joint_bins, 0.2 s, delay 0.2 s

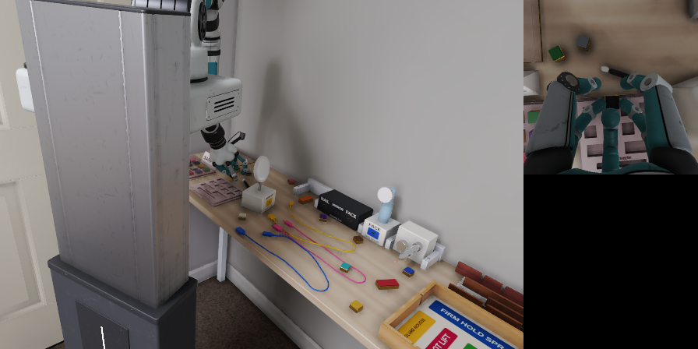R joints -25 72 99 65 -24 128, 573 136 49, 42 -21 -88, -90 -22 -38, 37, tips 0 -37 147, 35 -12 147, 13 17 148, 12 -17 93, -14 -5 144. Torso joints 930. Base. Camera -509 -475 625, 83 38 -42, 45 -89 9

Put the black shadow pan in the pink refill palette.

127 129 129 118 126 137 56 128 128 128 128 128 128 128 128 128 128 128 128 128 128 128 128 128 128 128
